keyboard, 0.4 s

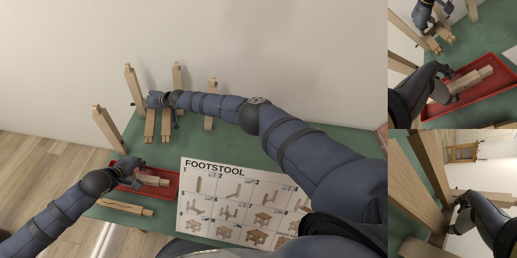R -167 617 605, -4 71 70, -100 -1 -4, 36, tips 12 10 125, 14 80 125, 6 43 73, -10 40 65, -22 39 58. L -207 664 269, 10 99 -1, -15 0 -99, 44, tips 15 -17 124, 24 -76 125, 6 -76 125, -10 -40 66, -21 -39 59. Base. Head -14 54. Camera 718, 0 80 60, 100 0 0

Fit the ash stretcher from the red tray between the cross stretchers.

L> f13
